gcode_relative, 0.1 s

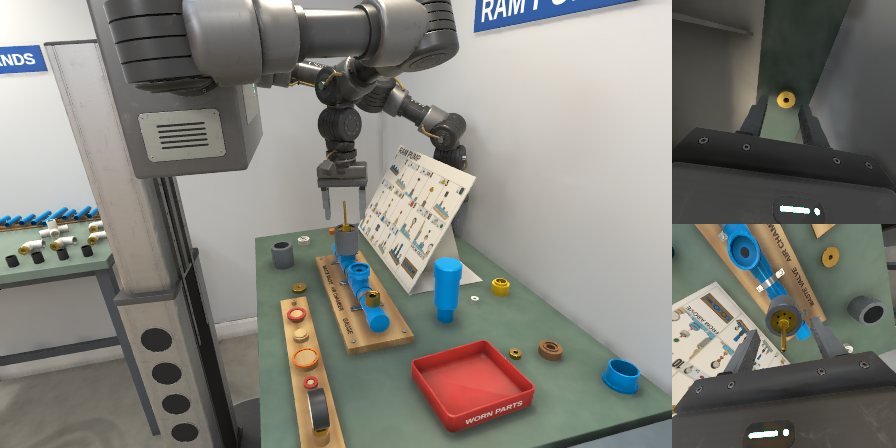R 310 53 176, 0 0 -100, -97 25 0, 71. L 636 231 39, 0 0 -100, 100 10 0, 44. Base. Camera 216 -767 491, 8 92 -38, 99 -11 -6

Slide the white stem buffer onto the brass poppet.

T1 G91 G1 X-0.4 Y0.0 Z15.5
